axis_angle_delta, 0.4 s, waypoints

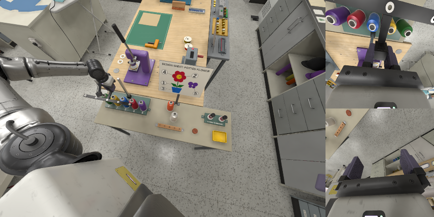R 384 -347 603, 0 0 -100, 0 -100 0, 94. L 285 543 281, 0 -1 -100, -45 89 0, 26. Base. Head 39 69. Camera 203 35 895, 28 23 -93, 63 -77 0

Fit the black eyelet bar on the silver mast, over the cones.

right position: 0.0 0.0 0.0
left position: 6.6 2.7 6.5; rotation: 0.16 -0.38 0.91 0.7; gripper: 0.1
base: 0.0 0.0 0.0
